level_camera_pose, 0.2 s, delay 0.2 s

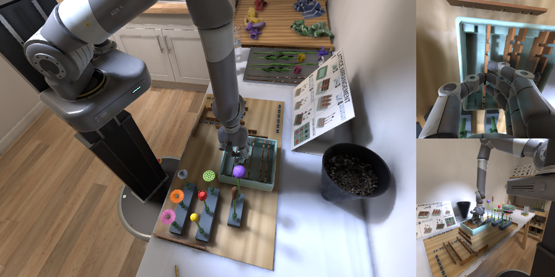R 43 752 465, 9 100 -2, 97 -10 -23, 0, tips 0 -13 176, 30 11 178, 0 11 178, -30 10 178. Base. Camera 835, -8 80 59, 100 10 0
R511688366509600498597490477000t500500500i500500500m500500500r500500500 B500500500

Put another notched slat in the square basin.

R511688366510600498597490477003t500498500i500503500m500503500r500503500
